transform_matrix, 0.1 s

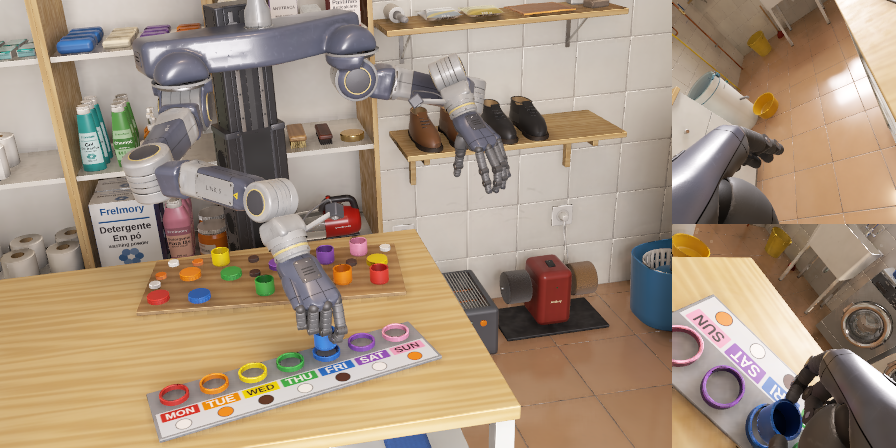R 726 -219 39, 0 0 -100, 100 7 0, 19, tips 17 23 107, 17 69 108, 6 45 63, -10 43 56, -22 42 51. L 463 279 113, 0 0 -100, -100 1 0, 96, tips 15 12 123, 21 -106 124, 4 -106 125, -13 -107 122, -28 -104 102. Base. Camera 1666 -649 691, -82 41 -40, 47 88 -7
right matrix: -0.066 0.998 0.000 0.726 0.998 0.066 -0.001 -0.219 -0.001 -0.001 -1.000 0.039; gripper: 0.019; thumb: 0.017 0.023 0.107; index: 0.017 0.069 0.108; middle: 0.006 0.045 0.063; ring: -0.010 0.043 0.056; little: -0.022 0.042 0.051
left matrix: -0.006 -1.000 -0.003 0.463 -1.000 0.006 0.002 0.279 -0.002 0.003 -1.000 0.113; gripper: 0.096; thumb: 0.015 0.012 0.123; index: 0.021 -0.106 0.124; middle: 0.004 -0.106 0.125; ring: -0.013 -0.107 0.122; little: -0.028 -0.104 0.102
base: 0.000 0.000 0.000

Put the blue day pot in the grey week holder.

right matrix: -0.065 0.998 0.000 0.728 0.998 0.065 -0.002 -0.221 -0.002 0.000 -1.000 0.029; gripper: 0.015; thumb: 0.017 0.024 0.106; index: 0.017 0.067 0.107; ring: -0.010 0.044 0.055; little: -0.021 0.042 0.051
left matrix: -0.005 -1.000 -0.003 0.463 -1.000 0.005 0.002 0.279 -0.002 0.003 -1.000 0.112
